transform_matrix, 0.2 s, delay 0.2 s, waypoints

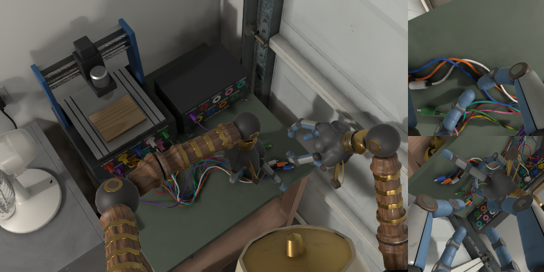R 674 -187 1036, 41 54 -73, 61 44 66, 62, tips 0 -41 179, 41 0 179, 0 41 179, -41 0 179. L 712 -31 830, 0 0 -100, -83 56 0, 15, tips 0 18 162, 146 0 158, 0 -17 162, -146 0 157. Base. Camera 4 114 2301, 50 -2 -87, -9 -100 -3
right matrix: -0.683 0.605 0.409 0.674 0.715 0.440 0.542 -0.187 0.148 0.663 -0.734 1.036; gripper: 0.062; thumb: 0.000 -0.041 0.179; index: 0.041 0.000 0.179; middle: 0.000 0.041 0.179; ring: -0.041 0.000 0.179
left matrix: -0.564 -0.826 0.004 0.712 -0.826 0.564 0.001 -0.031 -0.003 -0.002 -1.000 0.830; gripper: 0.015; thumb: 0.000 0.018 0.162; index: 0.146 0.000 0.158; middle: 0.000 -0.017 0.162; ring: -0.146 0.000 0.157
base: 0.000 0.000 0.000

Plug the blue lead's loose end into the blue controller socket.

right matrix: -0.683 0.606 0.407 0.674 0.715 0.442 0.542 -0.186 0.149 0.661 -0.736 1.036; thumb: 0.000 -0.040 0.179; index: 0.040 0.000 0.179; middle: 0.000 0.040 0.179
left matrix: -0.565 -0.825 0.004 0.712 -0.825 0.565 0.001 -0.031 -0.003 -0.003 -1.000 0.820; gripper: 0.013; thumb: 0.000 0.017 0.163; index: 0.146 0.000 0.157; middle: 0.000 -0.016 0.163
base: 0.000 0.000 0.001
